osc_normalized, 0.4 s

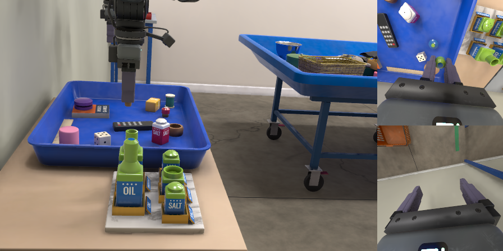R 350 -469 167, 0 0 -100, 0 100 0, 94. L 247 406 167, 0 0 -100, 1 100 0, 25. Base. Camera 220 1375 441, -12 -94 -33, -99 10 8

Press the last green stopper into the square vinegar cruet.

[0.000, 0.000, 0.000, 0.000, 0.000, 0.000, -1.00, -0.055, 0.563, 0.077, -0.003, 0.001, 0.012, 1.00, 0.000, 0.000, 0.000]
